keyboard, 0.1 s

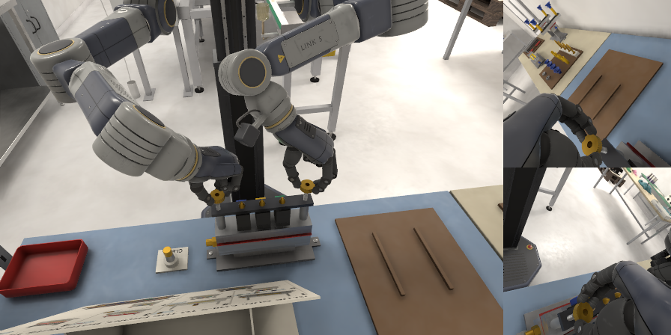R -86 427 381, 0 100 0, 67 0 74, 18, tips 13 31 124, 24 63 125, 6 65 126, -10 43 56, -22 41 51. L 86 427 400, 0 100 0, -97 0 24, 19, tips 15 -30 124, 23 -64 125, 6 -63 126, -10 -43 56, -22 -42 51. Base. Camera 1483, -3 69 72, 100 4 0

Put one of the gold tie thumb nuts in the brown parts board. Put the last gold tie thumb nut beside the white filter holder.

R> d1 x15 L> x14
